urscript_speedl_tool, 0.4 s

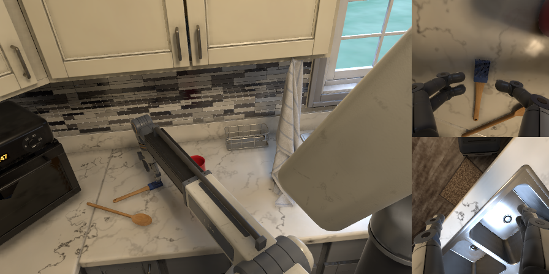R 638 698 694, 0 100 0, -76 0 66, 126, tips 0 -75 146, 12 74 147, -12 74 147. L -268 810 909, 0 100 1, 51 1 -86, 47, tips 0 32 129, 12 -32 130, -12 -31 130. Camera 870, -4 57 82, 100 7 0

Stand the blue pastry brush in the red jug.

speedl(in_tool([0.000, 0.000, 0.000, 0.00, 0.00, 0.00]), a=5) # right
rq_move(0) # right
set_thumb([0.000, 0.000, 0.000]) # right
set_index([0.000, 0.000, 0.000]) # right
set_middle([0.000, 0.000, 0.000]) # right
speedl(in_tool([0.001, 0.001, 0.002, -0.01, -0.01, 0.03]), a=5) # left
rq_move(160) # left
set_thumb([0.000, 0.002, 0.002]) # left
set_index([0.000, 0.000, 0.000]) # left
set_middle([0.000, 0.000, 0.000]) # left
